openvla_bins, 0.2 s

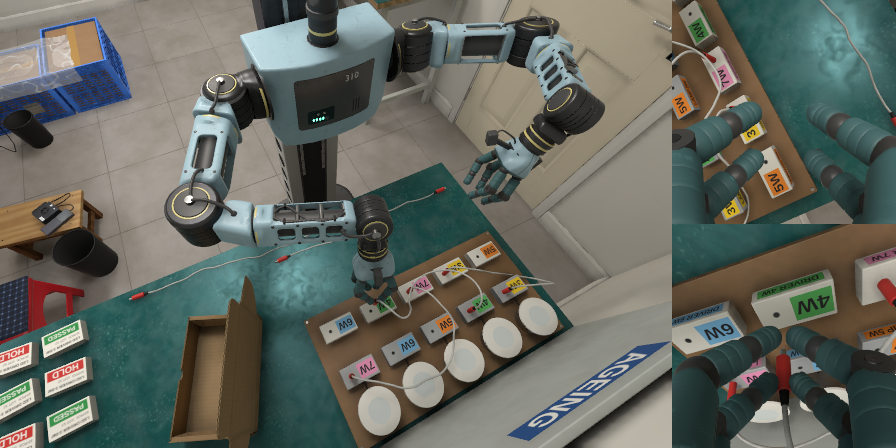R 86 154 714, 10 74 67, 99 -16 4, 2, tips 19 -9 131, 19 9 131, -19 11 132, -19 -11 132. L 319 -78 710, -45 56 69, 5 -76 65, 28, tips 19 22 131, 19 -22 131, -19 -22 131, -19 22 131. Base. Camera 816, 2 -47 -88

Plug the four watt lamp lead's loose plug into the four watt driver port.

127 130 131 124 125 127 4 128 128 128 128 128 128 128 127 128 128 128 128 128 128 128 128 128 128 64 128 128 128 128 128 128 128 128 128 128 128 128 128 128 128
